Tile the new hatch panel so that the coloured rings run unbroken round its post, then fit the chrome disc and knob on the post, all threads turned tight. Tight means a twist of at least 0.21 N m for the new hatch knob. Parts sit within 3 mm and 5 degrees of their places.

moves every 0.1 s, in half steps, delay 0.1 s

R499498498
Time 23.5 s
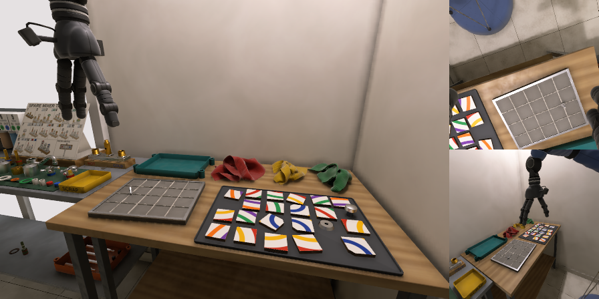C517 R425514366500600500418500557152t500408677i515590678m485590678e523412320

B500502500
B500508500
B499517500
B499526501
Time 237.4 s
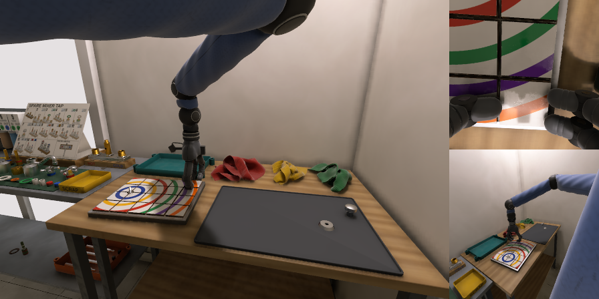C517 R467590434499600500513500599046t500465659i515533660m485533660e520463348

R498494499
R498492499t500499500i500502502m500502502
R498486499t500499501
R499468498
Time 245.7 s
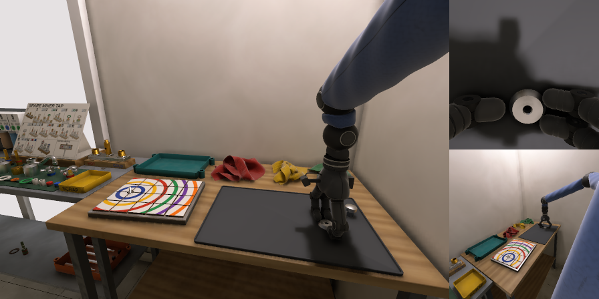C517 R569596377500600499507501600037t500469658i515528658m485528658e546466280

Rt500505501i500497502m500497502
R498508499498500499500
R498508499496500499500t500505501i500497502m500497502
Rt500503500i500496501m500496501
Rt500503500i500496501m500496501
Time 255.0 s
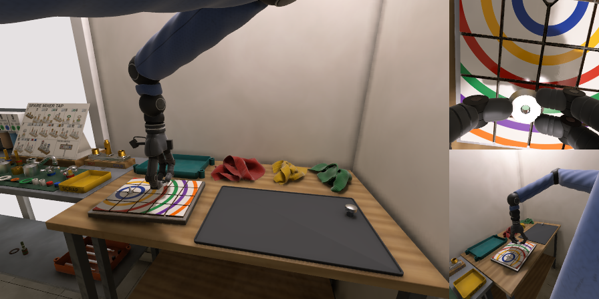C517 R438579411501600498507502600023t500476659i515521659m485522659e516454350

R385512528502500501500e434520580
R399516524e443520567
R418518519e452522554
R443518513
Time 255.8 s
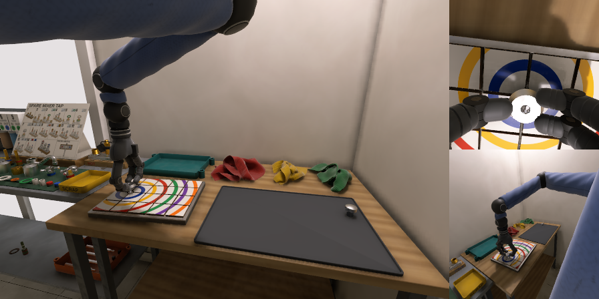C517 R412584418500600499507501600023t500476659i515521659m485522659e499459369

hold
R498500499
R496504499
R496508501
R498508501
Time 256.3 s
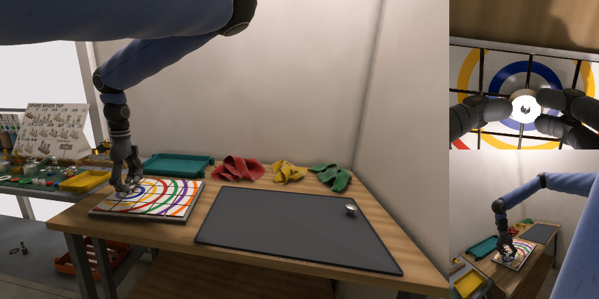C517 R412586418500600499507501600023t500476659i515521659m485522659e499460369

R498508499
R498508499
R498508501
R498508501
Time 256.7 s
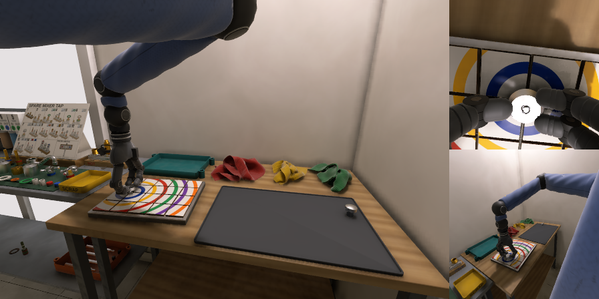C517 R412588418500600499507501600023t500476659i515521659m485522659e499462369

R498508499
R498508499
R498506499
hold
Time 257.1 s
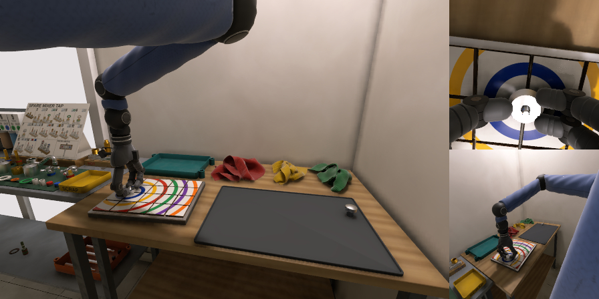C517 R412590418500600499507501600023t500476659i515521659m485522659e499463370

hold
R498498501
hold
Rt500501500i500499500m500499500
Rt500501500i500499500m500499500
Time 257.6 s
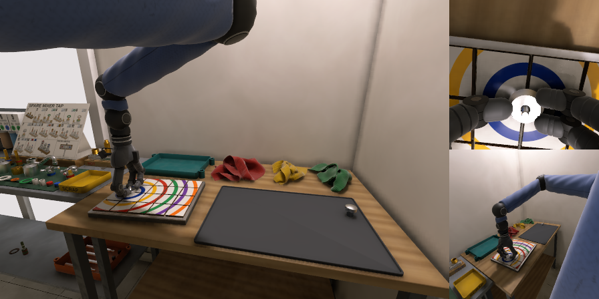C517 R412590418500600499507501600023t500476659i515521659m485522659e499463370

Rt500498500i500502500m500502500
Rt500497500i500503500m500503500
Rt500495500i500505500m500505500
Rt500494499i500507500m500507500
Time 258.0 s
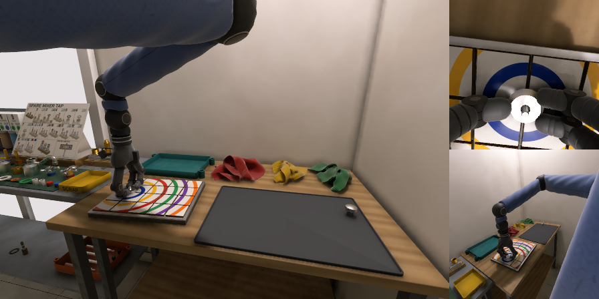C517 R412590418500600499507501600027t500474659i515523659m485524659e499463370

Rm500504500
hold
hold
Ri500501501
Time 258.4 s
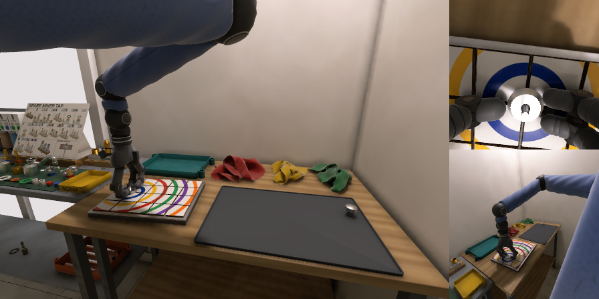C517 R412590418500600499507501600038t500468658i515530660m485529660e499463370

Rt500500501
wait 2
R498496499
hold
R498494499
R498488499
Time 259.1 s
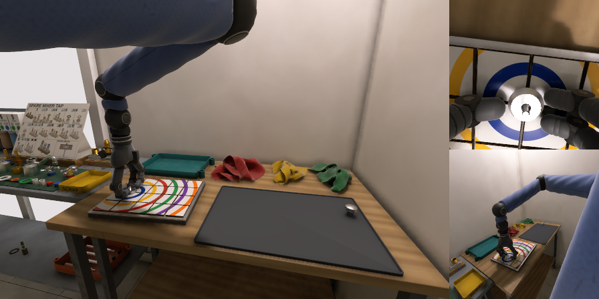C517 R412590418500600499507501600038t500469659i515530660m485529660e499463370

R498480501
R498470501e500478494
R500460500e500470492
R514458498500496500500
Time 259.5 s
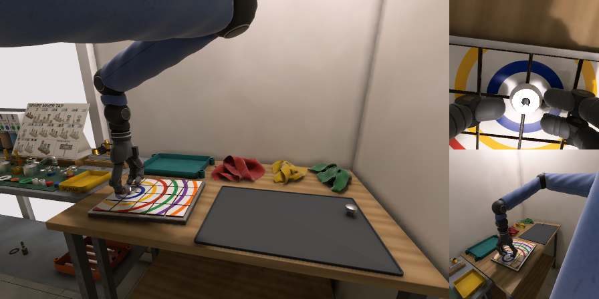C517 R413584418500600499507501600038t500469659i515530660m485529660e499458368

R534462494500490500500
R562470490500484500500
R585480485500476500500
R606488483500472500500e562484427
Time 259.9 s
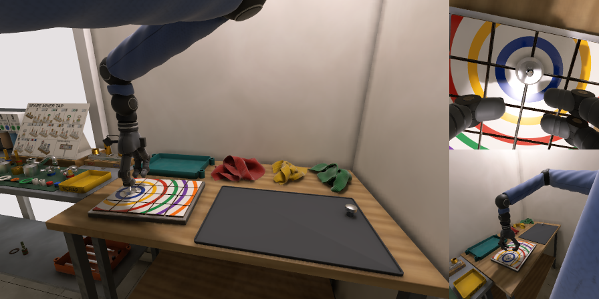C517 R425578416500600500495500600038t500469659i515530660m485529660e508454358

R618494481499470498500e564484420
R621496480499468498500e562490416
R623498479499466498500e560496415
R628496480499466498500e556494414
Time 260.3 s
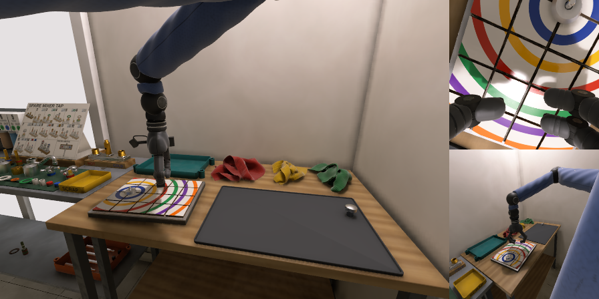C517 R452577412500600500472500596038t500469659i515530660m485529660e521451340

R626498481499466498500e548496418
R624498481499468498500e545498420
R626498481499468498500e541498421
R623496479499466498500e534498427
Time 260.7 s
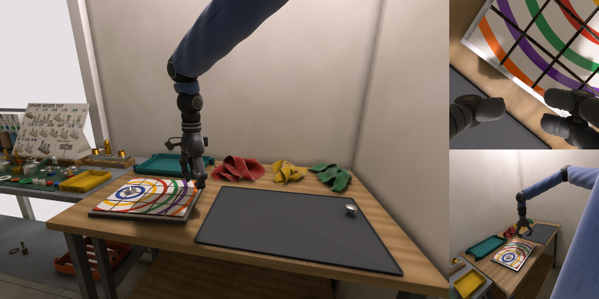C517 R479577408500600500449500586038t500469659i515530660m485529660e531450322

R625498479499466498500e531502430
R625498479499466498500e525500436
R626496481499466498500e521500444
R626496481499466498500e518500449
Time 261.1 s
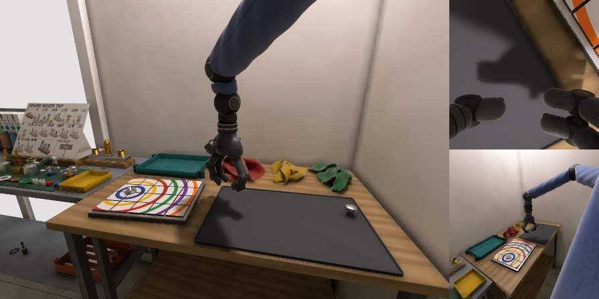C517 R507577403500600499429500570038t500469659i515530660m485529660e537449308

R626496481501468498500e515500454
R626498481501468498500e513502459
R623496479501466498500e518528461
R625496479499466498500e519536465
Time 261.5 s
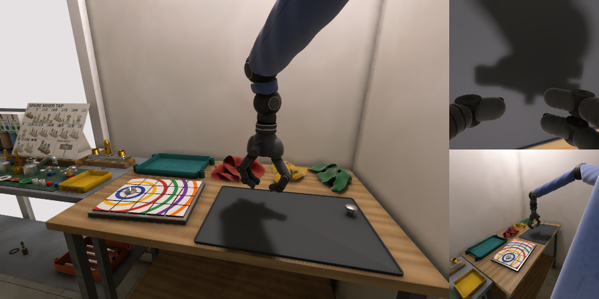C517 R535577399500600500414500551038t500469659i515530660m485529660e540450297

R625498479499468498500e510518478
R622498482501468498500
R624496483501466496500e506518492
R622500482499466496500e507532502
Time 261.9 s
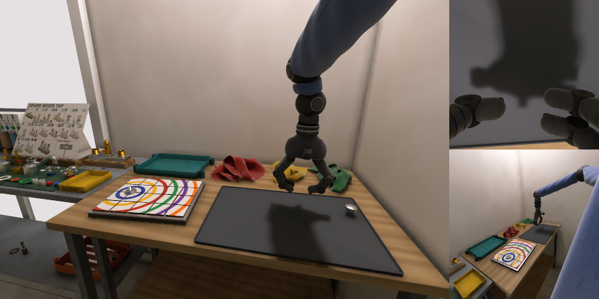C517 R562578395500600500404500528038t500469659i515530660m485529660e542454293

R624508481499466498500
R611516481499470498500
R592518485501476498500e504536520
R566518490501482496500e505542515
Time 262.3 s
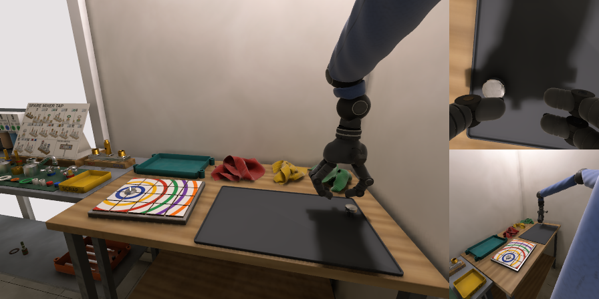C517 R587581391499600500400499506038t500469659i515530660m485529660e543460296

R542516494501488496500
R520510496
R506500498499498498500
hold
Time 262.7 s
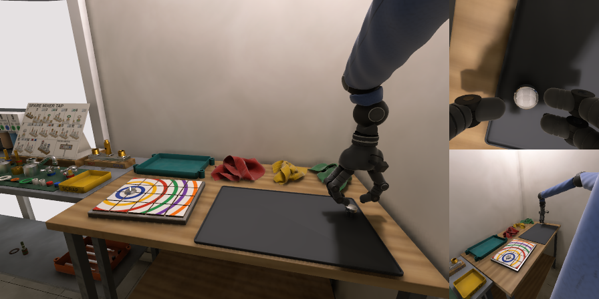C517 R594584390500600500400500500038t500469659i515530660m485529660e543463297

hold
hold
R496510499
R496522499
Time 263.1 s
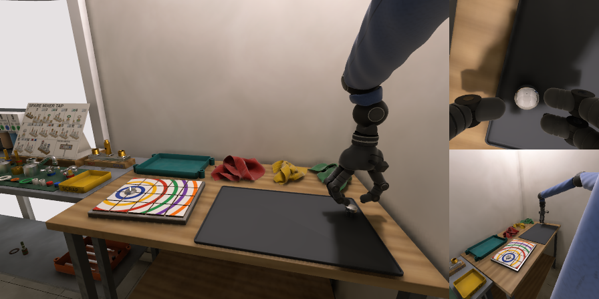C517 R593585390501600500400501500038t500469659i515530660m485529660e543463297

R496526499
R496522501
R498516501
R498512499
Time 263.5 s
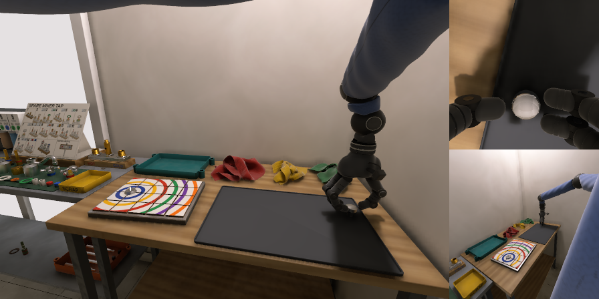C517 R593590390501600500400501500038t500469659i515530660m485529660e543466298

R498510499
R498506499
hold
hold
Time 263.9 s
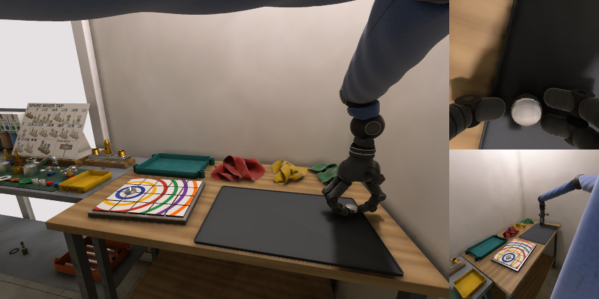C517 R593593390501600500400501500038t500469659i515530660m485529660e544468298

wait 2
Rt500505500i500495500m500496501
Rt500513500i500488500m500489501
Ri500488500m500488501
Rt500499499i500499499m500500499
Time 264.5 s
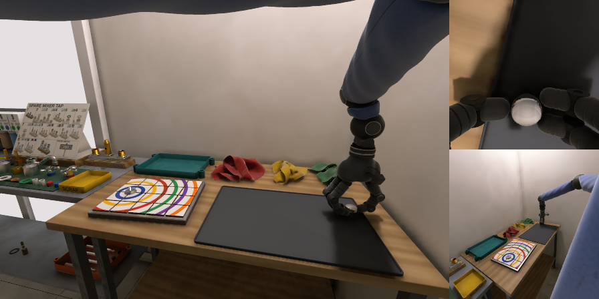C517 R593593390501600500400501500022t500477660i515522661m485522661e544468298

Rt500498498i500499498m500500498
Rt500502496i500497497m500499497
Rt500507497i500494498m500494498
Ri500495498
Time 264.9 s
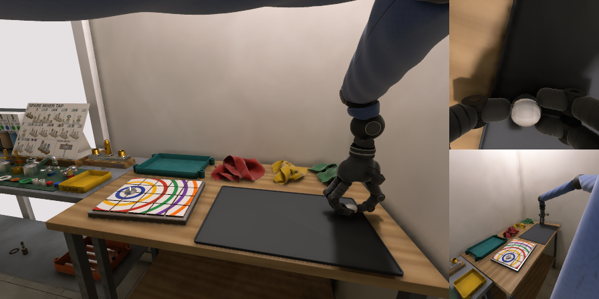C517 R593593390501600500400501500022t500477657i515522659m485522659e544468298

Ri500494498
Rt500506498m500495498
Rt500505499m500496499
R496492499
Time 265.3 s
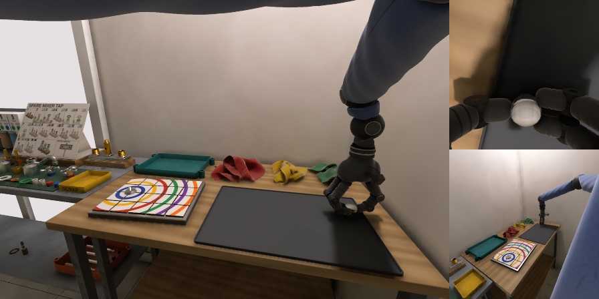C517 R593593390501600500400501500021t500477658i515521659m485521659e544468298

R494468500500498500500t500505498
R490442501500494500500
R472432504500484500500
R448440507500472500500t500506497m500495498e495466491
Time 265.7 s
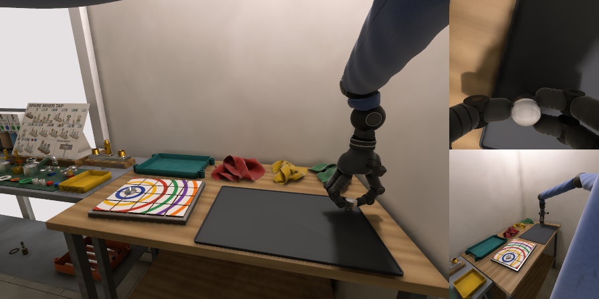C517 R591583390501600500400501494021t500477658i515521659m485521660e543462296

R422458511500458500500e495464489
R400472514500444500500t500507497i500494498m500494498e494468495
R382486517498432501500e493474504
R372494520499426502500e495484504
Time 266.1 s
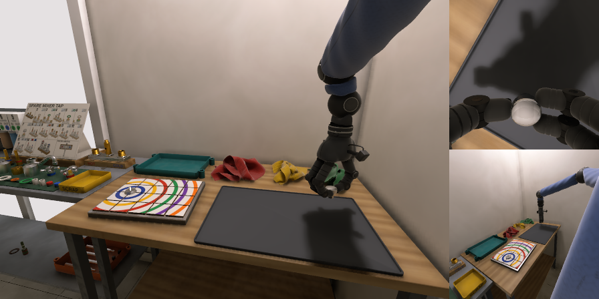C517 R571577393501600501410501456021t500477658i515521660m485520660e542454293

R368498519501424502500e501506504
R370496518501426502500e499506511
R370496518501426502500
R370496520499426502500
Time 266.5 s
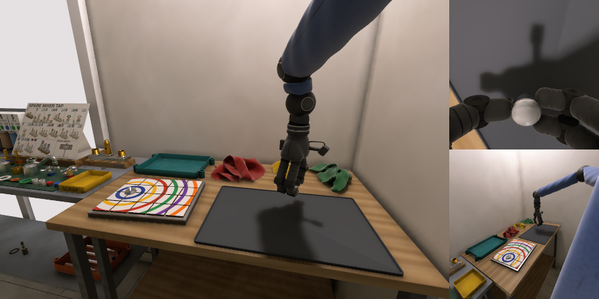C517 R543578398501600501447501415021t500477658i515521660m485520660e541452294

R368496521498424501500
R368496521501424502500e481478548
R368496519501424502500
R370496518501426502500
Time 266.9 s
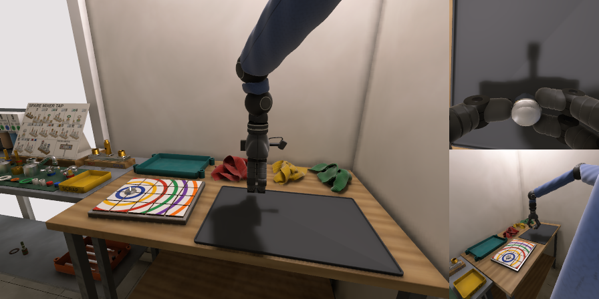C517 R515577402500600501502501400021t500477658i515521660m485520660e537447304

R372498520499426502500
R370498520499426502500e468482568
R370496520501426502500e463476570
R368494519500424500500
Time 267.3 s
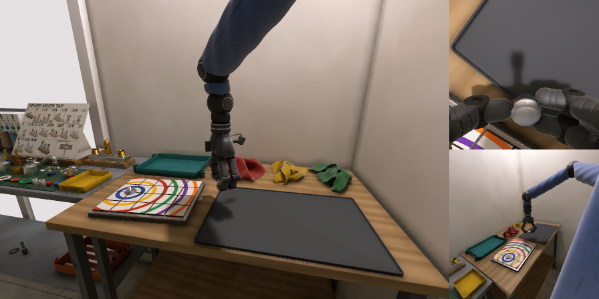C517 R488578406500600500555500416021t500477658i515521660m485520660e530442318

R368496519501426502500
R368498521501426502500
R370498520501426502500e443484582
R372496518500426500500
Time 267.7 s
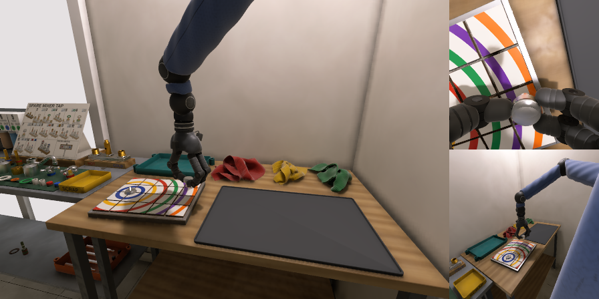C517 R460578411500600500591500458021t500477658i515521660m485520660e519437336

R368496519500424500500
R370498518499426502500
R372500518499426502500e426490579
R376502519501428502500e421490576
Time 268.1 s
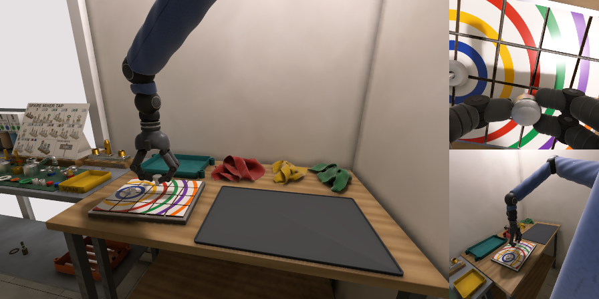C517 R433578415500600499599500513021t500477658i515521660m485520660e503434355

R390504517501438502500e426496566
R414508511500450500500
R442506507501466502500
R464504505501480502500
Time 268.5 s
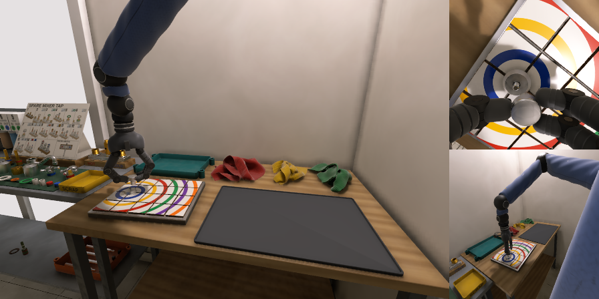C517 R414579418500600499587501550021t500477658i515521660m485520660e489433367

R484500503
R492498500t500504499i500496499m500496498
hold
hold
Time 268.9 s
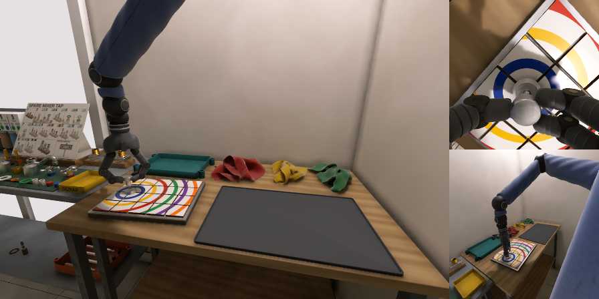C517 R412580418499600499585501553021t500477659i515521660m485520660e487433368

R498498501t500505498
R500500500
R500502500
R500504500
